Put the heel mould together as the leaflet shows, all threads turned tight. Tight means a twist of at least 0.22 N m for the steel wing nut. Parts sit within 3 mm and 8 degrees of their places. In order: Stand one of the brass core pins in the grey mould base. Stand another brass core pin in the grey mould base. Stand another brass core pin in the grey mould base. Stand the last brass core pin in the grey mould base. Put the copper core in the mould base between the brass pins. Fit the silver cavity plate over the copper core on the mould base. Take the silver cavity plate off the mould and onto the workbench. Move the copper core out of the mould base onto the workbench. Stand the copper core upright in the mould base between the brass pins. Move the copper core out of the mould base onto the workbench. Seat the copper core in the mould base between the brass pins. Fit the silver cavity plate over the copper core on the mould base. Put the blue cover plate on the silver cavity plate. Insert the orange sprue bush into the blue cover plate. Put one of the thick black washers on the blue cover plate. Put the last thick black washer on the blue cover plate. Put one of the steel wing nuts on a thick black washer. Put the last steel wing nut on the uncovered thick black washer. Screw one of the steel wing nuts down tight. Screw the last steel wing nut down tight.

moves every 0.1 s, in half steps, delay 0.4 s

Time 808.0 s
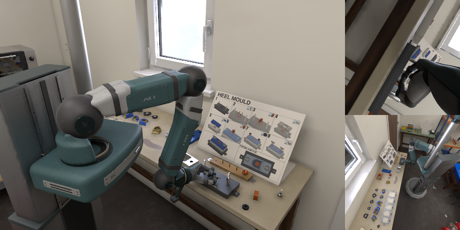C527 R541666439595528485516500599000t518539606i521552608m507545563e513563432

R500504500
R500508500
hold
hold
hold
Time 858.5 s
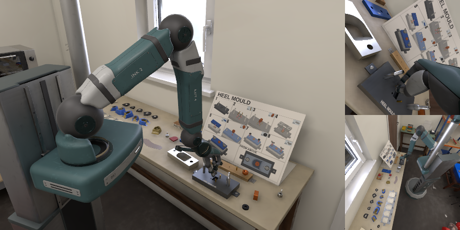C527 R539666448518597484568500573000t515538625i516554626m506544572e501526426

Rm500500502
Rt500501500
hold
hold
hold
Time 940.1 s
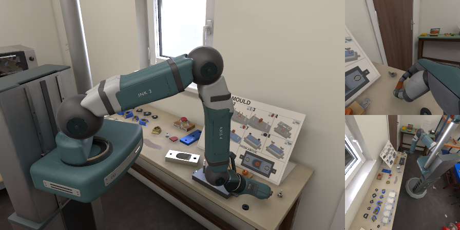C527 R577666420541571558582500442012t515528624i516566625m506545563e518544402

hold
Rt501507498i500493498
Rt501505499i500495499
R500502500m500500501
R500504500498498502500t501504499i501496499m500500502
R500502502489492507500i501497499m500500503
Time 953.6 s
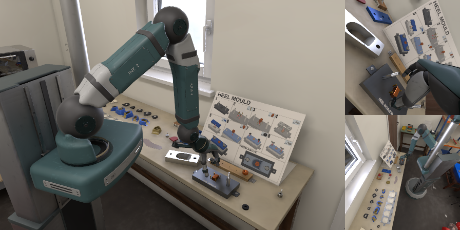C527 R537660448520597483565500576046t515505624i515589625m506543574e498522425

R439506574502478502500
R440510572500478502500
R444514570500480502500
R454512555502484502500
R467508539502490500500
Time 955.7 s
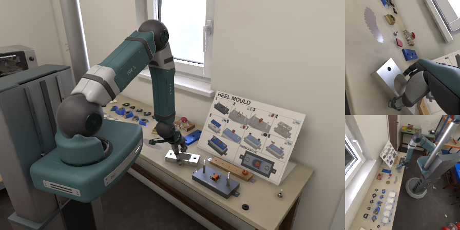C527 R509670483523597492533500594047t515504624i515589625m506543574e484531450

Rt500499500
Rt500505500i500494500m500500499
Rt501511499i501487499m500500497
Rt501516499i501483499
Rm500500497
Rt501517498i501483498m500500497
Rm500500497
Rm500500497
R500496500m500500497
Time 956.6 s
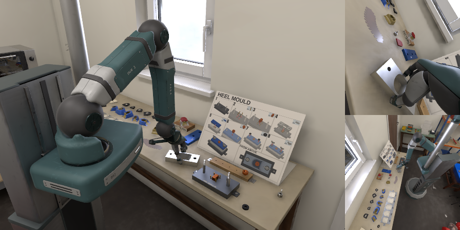C527 R509670483523597492533500594036t515511624i515580625m506544571e484531450

R500478498
R502456496m500500497
R507428493500502500500
R512406485500506500500
R523400472500510500500m500501498
R533410457500514500500
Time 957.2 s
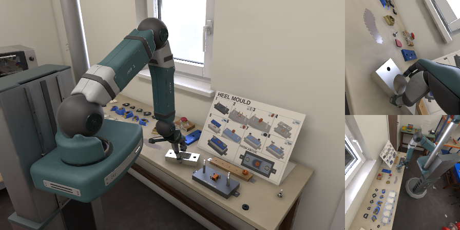C527 R509668483523597492533500594036t516511624i515580626m506544566e483530449

R549438439500518500500
R563466423498524500500
R570488415498526500500
R570500411500528500500
R570508411500528500500
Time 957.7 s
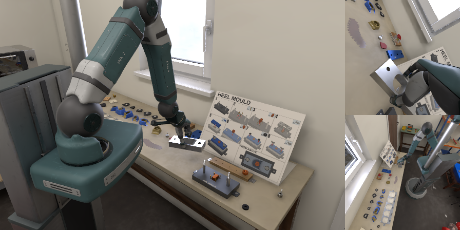C527 R513647477522597491540500592036t516511624i515580626m506544563e477510435

R568512413500526500500t499516498
R558512428498522500500
R542512446498516500500
R523506470500508498500
R507500489
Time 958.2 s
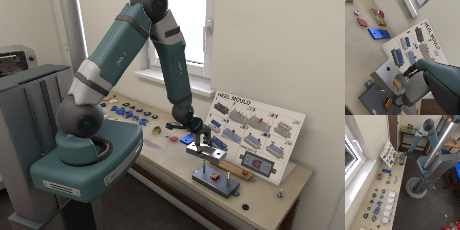C527 R533644453519597485563500578036t516511624i515580626m506545563e484508423

hold
hold
R500506498
R498514498
R498516500
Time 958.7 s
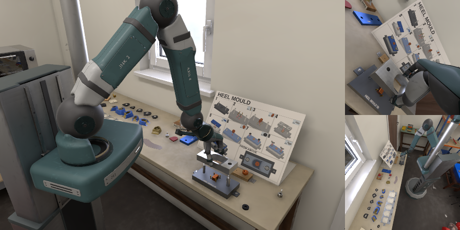C527 R540646444517597483570500571036t515511624i515580626m506545563e490510418

R500516500
R500520500
R500522500500500500500
R498520500
R500516500
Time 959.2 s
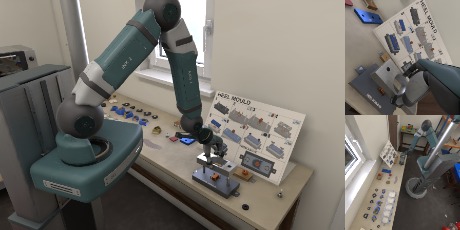C527 R540650444518597483570500571036t515511624i515580626m506545563e492512419

R500518500
R498522500
R498528500
R500532500
R500528500
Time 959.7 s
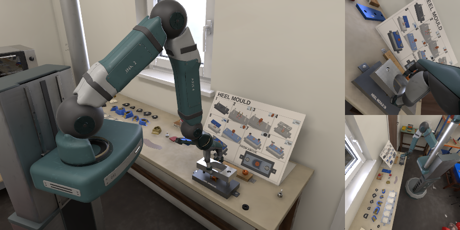C527 R540656444517597483570500571036t515511624i515580626m506545563e496517421

R498518500
R498508500
hold
hold
R500500500t500508499i501491499
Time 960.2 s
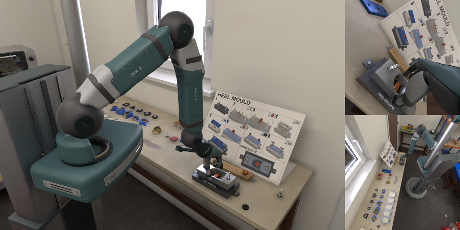C527 R540664444517597483570500571036t514511624i515580626m506545563e501524423

Rt501500500i500499500
Rt500498500i500502500
Rt500496500i500504500
Rt500491500i500511500m500499503
Rm500500506
Rt501496500m500500506
Rt501500500i501501500m500500506
Rm500499505
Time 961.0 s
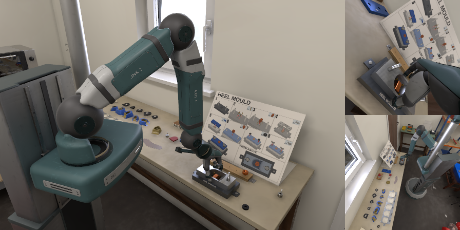C527 R540665444518597483570500571040t514508624i515582625m506545563e502526424

Rm500499504
Rm500500503
hold
hold
R500480500
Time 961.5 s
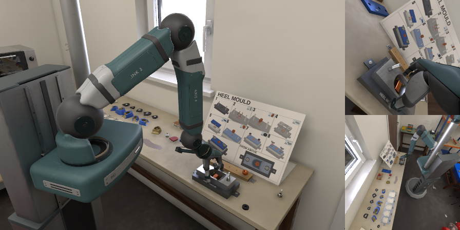C527 R540665444517597483570500571051t515502624i515592626m506544571e502526424

R498458504t500499500i500502500
R490442521502498504500
R481438540501494508500
R475448562501492510500t500499500
R467464581501490512500
R463482593500490514500
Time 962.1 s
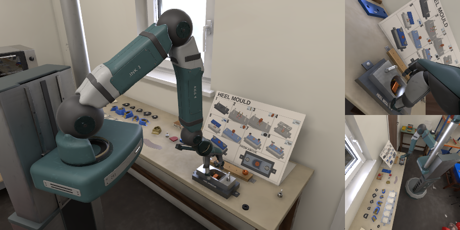C527 R540662444517597483570500571051t515502624i515592626m506544574e499522423

R461494598500490516500
R459500600500490516500
R457500600498492514500
R457504600498492514500
R457512598496492514500
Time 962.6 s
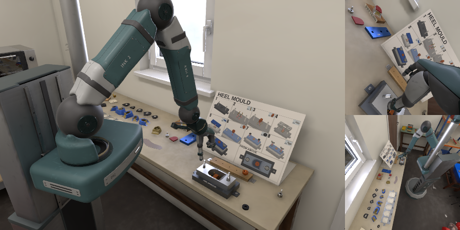C527 R533649459510598485565505576053t515500624i515593626m506544574e487512427

R459522596496494514500
R459534592497496512500
R462546588497496510500
R465550583497498510500
R471542565497498508500
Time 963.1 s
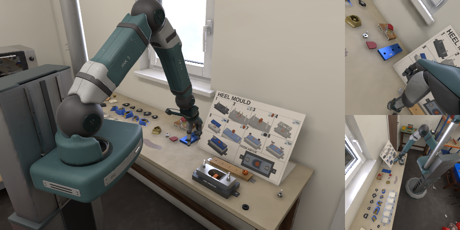C527 R521650488497598482556517581053t515500624i515593626m506544574e481517439

R479530546
R487516525500500502500
hold
hold
hold
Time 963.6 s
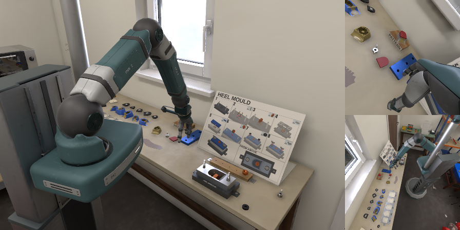C527 R512661511487597478551526582053t515500624i515593626m506544574e479531453

R500506500
R500514500
R500516500
R502512500
R500508498
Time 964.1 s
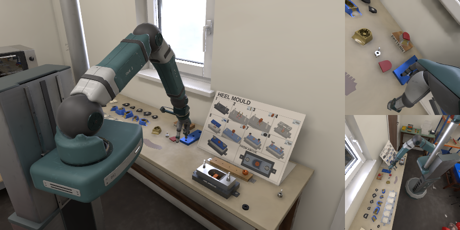C527 R510664514486596478551526582053t515500624i515593626m506544574e478534455

hold
hold
R488508485
R477506469i499503499
R472506463
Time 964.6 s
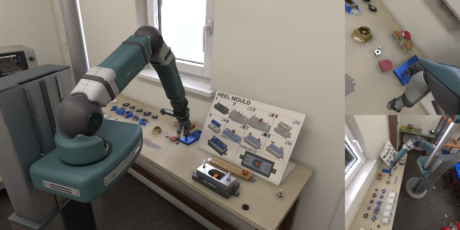C527 R510666514487597479551525582052t515500624i515592626m506544574e479536456

R470504462498498502500i500497500
R468504462i501494501
R468504462i501492502
R468504462498498502500i501492502
R468504460i501491502
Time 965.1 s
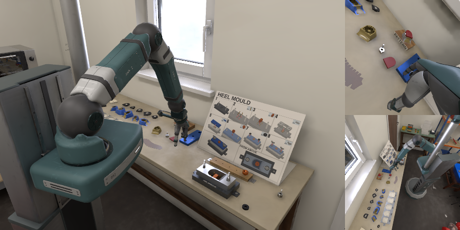C527 R507666510487597479551525582056t515500624i514599624m506544574e478533455

R468504460i501491501
R470504460496498502500i501492501
R470504462i501492501
R468504462i501493501
R466504460498498502500
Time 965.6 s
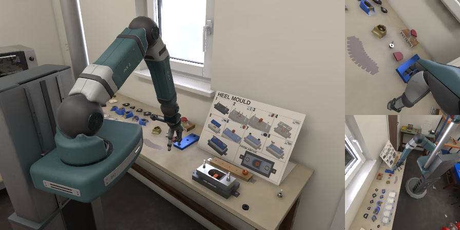C527 R499666500488597479550524583054t515500624i514596625m506544574e476528454

R468504462
R470504464496498502500i502495501
R474504467496498502500
R482504478
Ri501495501
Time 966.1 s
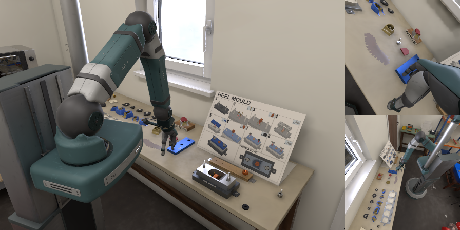C527 R492666491488597479548524584052t515500624i515592625m506544574e474525452

hold
R496504496
Ri500498500
Ri500499500
R498496498i500501500
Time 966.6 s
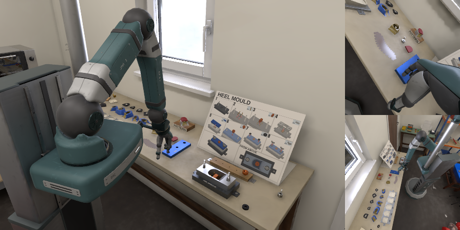C527 R487666485488597479547525585052t515500624i516592626m506544574e472523451

R498480498i500502500
R509470509i500502500
R527474527500502500500i499503499
R545486547500504500500
R556496559500504500500
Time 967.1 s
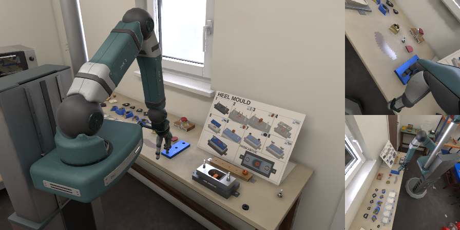C527 R487666485488597478547525584051t515500624i516589626m506544574e472522451

R559502563500504500500i500501500
R560508561500504500500
R552512554500504500500
R540512541
R525510525
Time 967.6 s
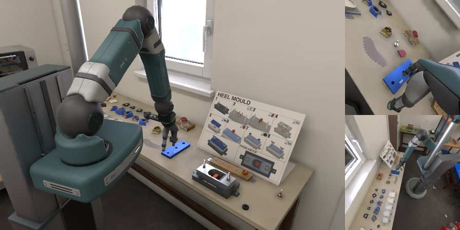C527 R495661494487597478549526583053t515500624i515593625m506544574e473522450

hold
R502500502
hold
hold
R498506496
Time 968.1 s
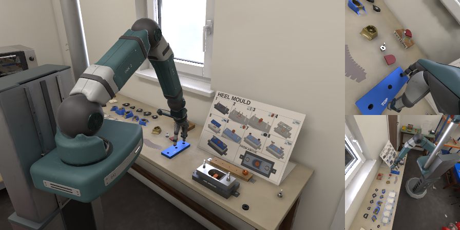C527 R507664507486596477551527582053t515500624i515594625m506544574e478531454

R495512493
R494516495
R498516498
R500510500
hold
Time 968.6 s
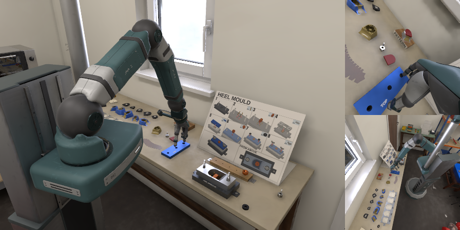C527 R507665507486597478551526582053t515500624i515594625m506544574e478531454

hold
R510500485500504500500
R520500468500508500500
R523500460500510500500
R523500460500508500500
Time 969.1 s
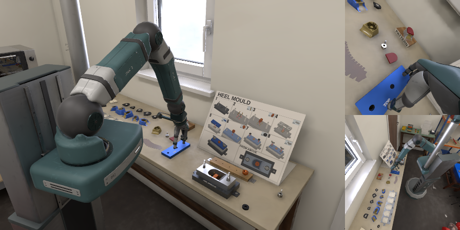C527 R507668506486597478551526582053t515500624i515593625m506544574e479533455

R521500458500508500500
R515500455500508500500
R511500455500508500500
R509498455500508500500i499499500
R505500454500506500500i499498500
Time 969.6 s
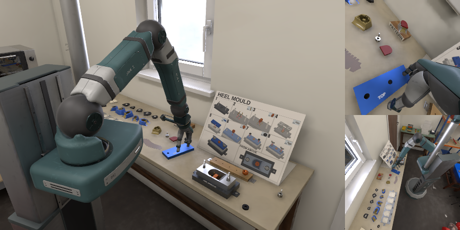C527 R511668498485597479557526578053t515500624i515594625m506544574e482531452

R501500454498506500500
R497500455500506500500
R494500461500506500500
R497500475
Ri500498501
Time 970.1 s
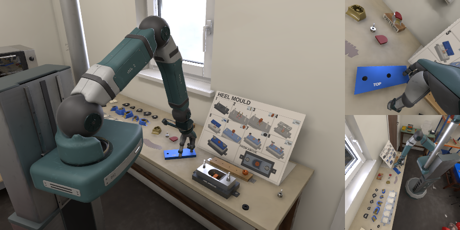C527 R513668486484597480562525574053t515500624i515594625m506544574e485528447

hold
Ri501499500
R500496500i501499500
R498482502500498500500i501500500
R496468504500494498500
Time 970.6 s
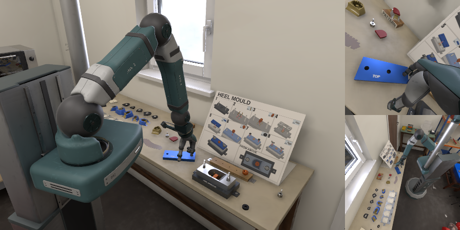C527 R512667480483597481564525572053t515500624i514593625m506544574e486526444

R493468511503486490500i500501500
R488478519506478487500
R483490522506474485500
R481496522506474483500
R481502522506474481500
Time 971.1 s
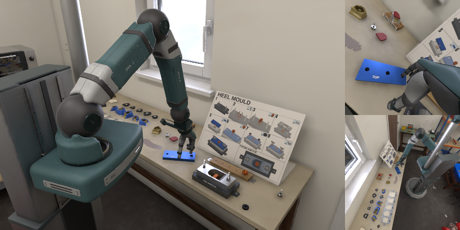C527 R512663480485597481562524574052t515500624i516592626m506544574e484523443

R481506522506474481500
R481512522506474481500
R481518522506476481500
R484524520506478483500
R486524517506482487500
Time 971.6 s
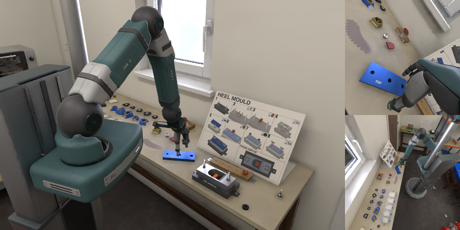C527 R509661486506599485545511589053t515500624i515593626m506544574e480522445

R491514509503490492500
hold
R498500500
hold
R500502500500498498500
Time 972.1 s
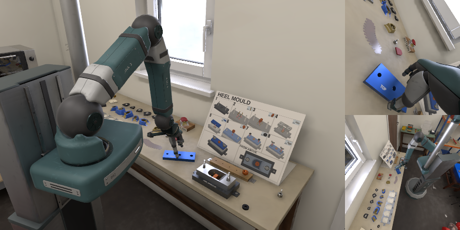C527 R505666492523597493527501596053t515500624i515593626m506544574e479528451

R499506494499490492500
R497512490498482486500t500504500i500496500
R497522492497486488500t500505500i500497500m500500499
R498530496t500503500i500497500m501500500
R500520498t500506500i500496500m500500499
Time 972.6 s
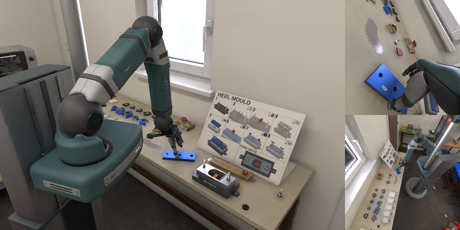C527 R505667492524597493526500597053t515500624i515593626m506544574e479528452

Rt500501500i500499500m500500501
Rt500499500
R500500500t500505500i500496500
Rt500505500i500496500
hold
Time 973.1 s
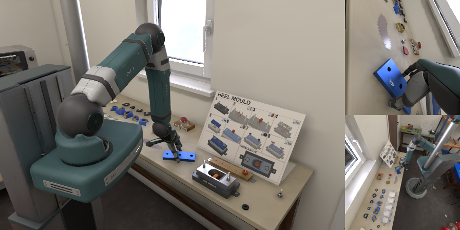C527 R505672490532595494517500598044t515506624i515588626m506544574e480534454

Rt500499500i500496500
Rt500499500i500496500
Ri500496500
Ri500496500
Ri500500499
Rt500506500i500495499m500500499
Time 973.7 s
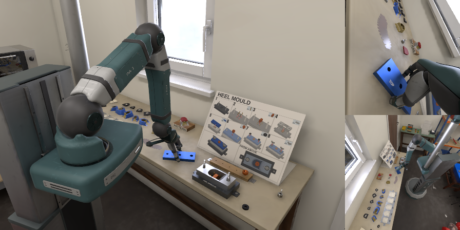C527 R505672490532595494517500598040t515508624i515583626m506544575e480534454

Rt501513499i501489499m500500497
Rt501517499i501485499
Rm500500497
Rt501517498i501483498m500500497
Rm500500497
Rm500500497
Rm500500497
hold
R500500500502506504500m500500497
R502498500502516514500
R504498500504524521500m500500497
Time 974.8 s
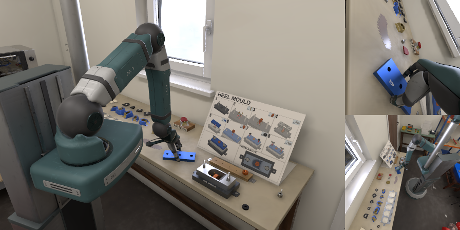C527 R505672490532595494517500598036t515511624i515580625m506544568e480534454

R506498499506528521500
R506498497508530519500
R506500499508528519500m500501499
hold
R500500498497492494500
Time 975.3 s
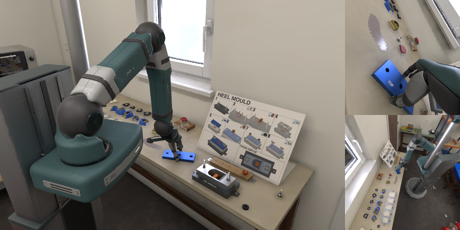C527 R505672491521598493530500595036t514511624i515580625m506544564e480533454

R498500498494476483500
R496500500492472481500
R496500502494478485500
hold
R498500500
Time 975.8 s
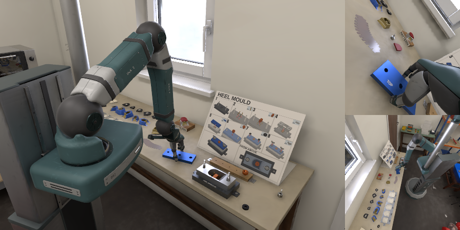C527 R505672490515599494539500592036t516511624i515580625m506545563e481533453

hold
hold
Rt499517499i502483498
R500496500
R500480498
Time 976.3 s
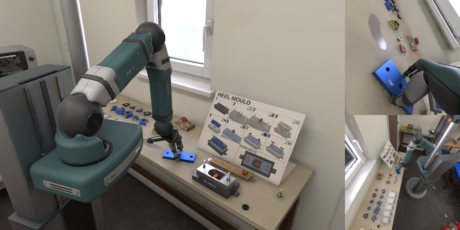C527 R505672490524597493527500596036t516511624i515580625m506545563e481533453

R502460496502504502500
R512444485508516505500
R521434474511526509500
R526430467513530511500
R526430465513530510500
R526434467513530510500
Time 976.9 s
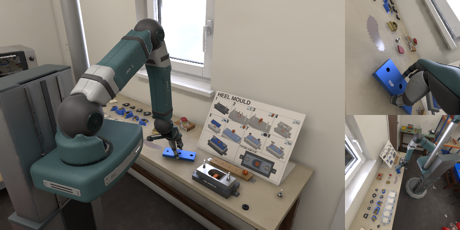C527 R505668490523597493529500596036t515511625i515580625m506545563e480529452

R528438467513530510500
R528448465515530510500
R526458465515530510500
R526468465515530510500
R526476465515530510500
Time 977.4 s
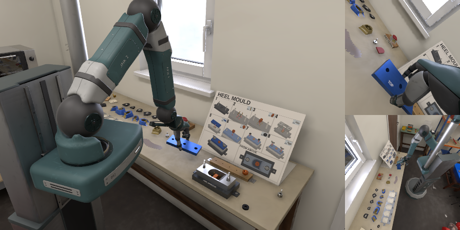C527 R511650482513599500553493584036t514511625i515580625m506545563e478514439

R526482463515530510500
R526488463515530510500
R526494465517530508500
R526498465517530508500
R526498463517530508500
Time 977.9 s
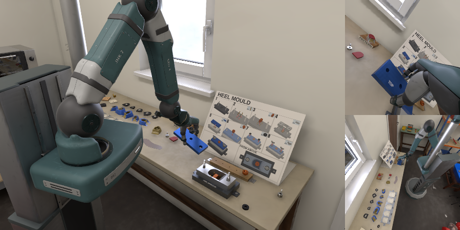C527 R518640474505599512576488564036t514511625i515580625m506545563e477507428

R524498462517530508500
R524500462517530508500t502517498
R524500462517530508500
R524500462519530506500
R524500462519530506500
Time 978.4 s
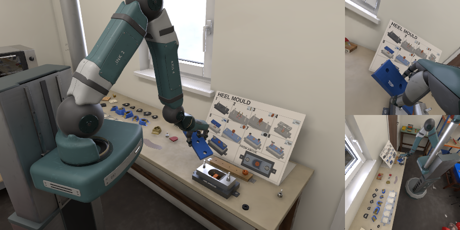C527 R525638465502596527592487537036t514511625i515580625m506545563e481506424

R525500460519530506500
R525500460519528506500
R524500462520528504500
R524502462520528504500
R522516462520528504500
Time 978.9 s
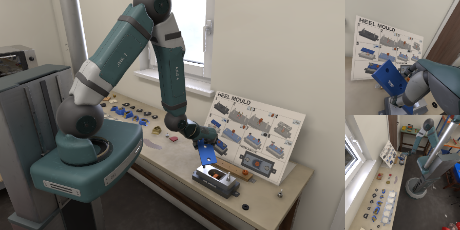C527 R531638456506590543599490507036t514511625i515580625m506545563e486508420

R520530464520526504500
R515540476514518504500
R508542487506508501500t503517498
R503528494502504500500
hold
